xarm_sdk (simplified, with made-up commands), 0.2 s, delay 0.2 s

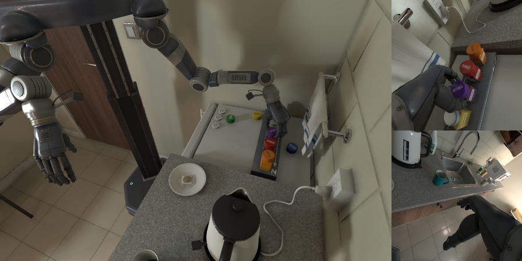R 425 -157 302, 0 0 -100, 100 0 0, 96, tips 15 -12 123, 21 106 124, 4 106 125, -13 107 122, -28 104 102. L 398 601 120, -1 0 -100, -99 -13 1, 51, tips 15 -12 125, 24 -78 126, 6 -78 125, -9 -40 60, -22 -41 55. Base. Camera 910 113 791, -68 18 -71, 32 94 -7
right.set_servo_cartesian([425.3, -157.0, 302.1, -179.9, 0.1, 90.0])
right.set_gripper_position(850)
right.move_thumb(14.9, -12.0, 123.1)
right.move_index(21.1, 105.6, 124.2)
right.move_middle(3.9, 106.3, 125.3)
right.move_ring(-12.6, 106.7, 121.6)
right.move_little(-28.2, 104.3, 102.2)
left.set_servo_cartesian([398.4, 601.1, 120.0, 179.7, -0.1, -82.6])
left.set_gripper_position(449)
left.move_thumb(15.2, -12.2, 124.5)
left.move_index(24.1, -78.3, 125.5)
left.move_middle(5.6, -77.5, 125.2)
left.move_ring(-9.4, -40.1, 60.0)
left.move_little(-21.6, -40.7, 54.6)
base.move(0.0, 0.0, 0.0)

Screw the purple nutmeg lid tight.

right.set_servo_cartesian([424.7, -158.3, 302.2, -179.9, 0.0, 90.0])
left.set_servo_cartesian([399.7, 600.4, 122.4, 180.0, 0.0, -32.7])
left.set_gripper_position(467)
left.move_thumb(15.3, -12.7, 124.5)
left.move_index(24.0, -80.3, 125.5)
left.move_middle(6.6, -80.6, 125.2)
left.move_ring(-9.3, -40.0, 62.8)
left.move_little(-21.0, -39.1, 58.2)
